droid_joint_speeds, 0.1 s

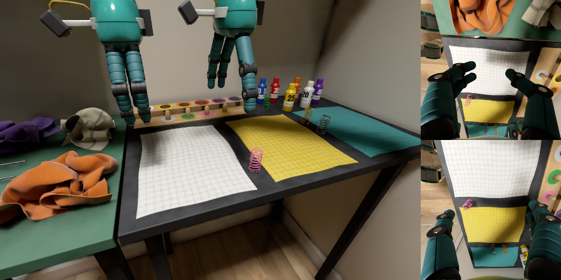R joints 102 46 -74 90 91 -88 53, 522 -78 132, 0 0 -100, 98 22 0, 126, tips 0 -75 146, 12 74 147, -12 74 147. L joints 109 50 -87 98 -84 77 83, 494 82 118, 0 -1 -100, 98 21 0, 52, tips 0 35 145, 12 -34 147, -12 -34 147. Torso joints 431. Base. Head -6 31. Camera 192 -9 229, 85 -9 -52, -10 -99 0

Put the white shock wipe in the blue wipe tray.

[-0.02, -0.04, -0.01, -0.03, -0.03, 0.02, 0.01, 0.02, 0.000, 0.060, 0.000, 0.000, -0.060, 0.000, 0.000, -0.060, 0.000, -0.03, -0.01, -0.01, -0.01, -0.03, -0.03, 0.00, 0.59, 0.000, 0.000, 0.000, 0.000, 0.000, 0.000, 0.000, 0.000, 0.000, 0.000, 0.000, 0.000, 0.00, 0.00, 0.00]
